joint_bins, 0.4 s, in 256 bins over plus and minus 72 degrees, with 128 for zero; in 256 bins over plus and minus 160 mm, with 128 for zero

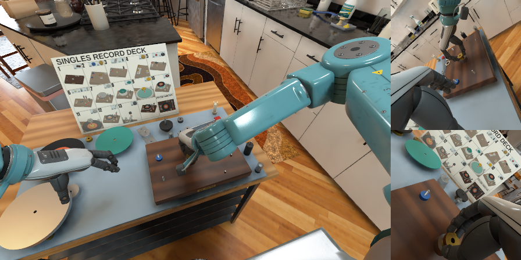R joints 98 34 -117 125 33 -71 99, 441 -102 88, 2 -3 -100, 98 18 1, 20, tips 15 29 124, 24 63 125, 6 65 125. L joints 109 63 -112 132 83 -41 5, 386 156 172, 1 0 -100, -42 91 0, 96, tips 15 12 123, 21 -106 124, 4 -106 125. Torso joints 306. Base. Head -18 49. Camera 143 -24 559, 63 -20 -75, -30 -95 0

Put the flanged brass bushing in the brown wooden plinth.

127 128 128 128 126 127 129 13 128 128 128 128 128 128 128 128 128 128 128 128 128 128 128 128 255 128 128 128 128 128 128 128 128 128 128 128 128 128 128 128
